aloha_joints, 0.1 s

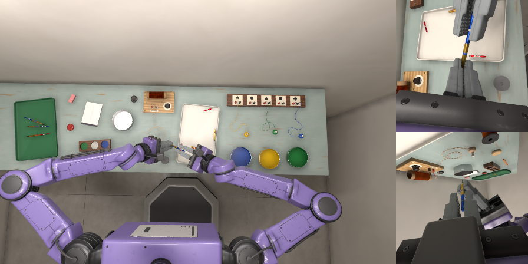R joints 81 67 78 140 -125 -27 -146, 399 -31 141, 38 77 -51, -90 43 -2, 12. L joints 91 54 77 131 58 47 -35, 419 22 117, 27 -60 -75, -89 15 -43, 6. Torso joints 724. Base. Camera 341 -89 1169, 13 -1 -99, 2 -100 1
[1.584, 0.936, 1.342, 2.283, 1.012, 0.821, -0.617, 0.06, 1.421, 1.170, 1.366, 2.444, -2.186, -0.464, -2.552, 0.13, 0.724, 0.000, 0.000, 0.000]

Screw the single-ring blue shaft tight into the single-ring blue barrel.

[1.584, 0.936, 1.342, 2.283, 1.013, 0.821, -0.617, 0.00, 1.406, 1.172, 1.383, 2.441, -2.161, -0.466, -2.465, 0.13, 0.724, 0.000, 0.000, 0.000]
